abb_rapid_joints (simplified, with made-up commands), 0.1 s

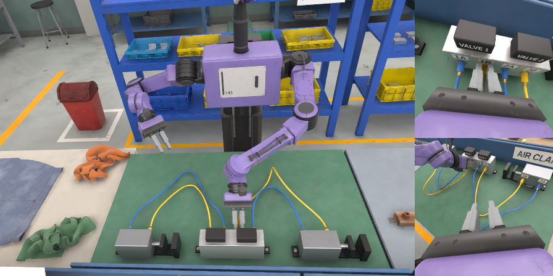R joints 141 119 50 136 72 70 -33, 442 -313 209, 63 47 -61, 60 -80 0, 23. L joints 78 2 85 60 17 70 56, 701 -41 57, 73 -1 -68, -1 -100 0, 12. Torso joints 763. Base. Camera 1293 -40 972, -76 -9 -64, -4 99 -9
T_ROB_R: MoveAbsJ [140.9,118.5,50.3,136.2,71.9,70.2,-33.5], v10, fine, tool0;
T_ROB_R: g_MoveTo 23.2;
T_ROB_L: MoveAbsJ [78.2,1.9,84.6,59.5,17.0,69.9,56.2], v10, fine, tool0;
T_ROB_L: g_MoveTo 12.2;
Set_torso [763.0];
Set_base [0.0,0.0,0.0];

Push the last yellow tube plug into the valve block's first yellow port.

T_ROB_R: MoveAbsJ [140.9,118.7,50.5,136.3,71.9,70.3,-33.5], v10, fine, tool0;
T_ROB_L: MoveAbsJ [78.2,2.7,84.1,61.4,15.9,70.4,57.4], v80, fine, tool0;
T_ROB_L: g_MoveTo 0.4;
